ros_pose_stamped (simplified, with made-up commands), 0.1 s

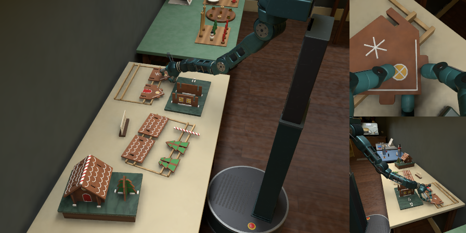R 660 -206 30, 53 -36 -77, -80 -51 -32, 39, tips 0 -28 152, 24 14 153, -24 14 152. Base. Camera -106 1367 1284, 31 -67 -68, -91 -42 0
pose: {position: {x: 0.6596, y: -0.2055, z: 0.0297}, orientation: {x: 0.799, y: -0.496, z: 0.341, w: 0.011}}
gripper: {position: 0.0393}
thumb: {thumb_x: 0.0000, thumb_y: -0.0281, thumb_z: 0.1524}
index: {index_x: 0.0245, index_y: 0.0141, index_z: 0.1526}
middle: {middle_x: -0.0239, middle_y: 0.0138, middle_z: 0.1517}
base: {forward: 0.0000, left: 0.0000, turn_left: 0.000}

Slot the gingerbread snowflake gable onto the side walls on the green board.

pose: {position: {x: 0.6651, y: -0.2091, z: 0.0287}, orientation: {x: 0.799, y: -0.496, z: 0.341, w: 0.011}}
gripper: {position: 0.0401}
index: {index_x: 0.0243, index_y: 0.0146, index_z: 0.1526}
middle: {middle_x: -0.0244, middle_y: 0.0146, middle_z: 0.1520}
